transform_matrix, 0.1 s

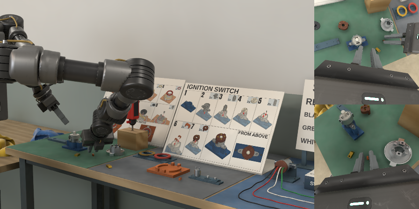R 514 -137 29, 38 66 -64, 87 -49 1, 16. L 485 -8 126, 51 -29 -81, -49 -87 0, 23. Base. Camera -707 -1482 491, 75 64 -16, 65 -76 1
right matrix: 0.309 0.872 0.379 0.514 0.566 -0.489 0.664 -0.137 0.764 0.010 -0.645 0.029; gripper: 0.016
left matrix: 0.708 -0.490 0.509 0.485 -0.398 -0.872 -0.286 -0.008 0.583 0.000 -0.812 0.126; gripper: 0.023
base: 0.000 0.000 0.000

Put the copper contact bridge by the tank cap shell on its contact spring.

right matrix: 0.342 0.842 0.416 0.519 0.546 -0.539 0.641 -0.150 0.765 0.008 -0.645 0.050; gripper: 0.021
left matrix: 0.708 -0.490 0.509 0.485 -0.398 -0.872 -0.286 -0.015 0.583 0.000 -0.812 0.121
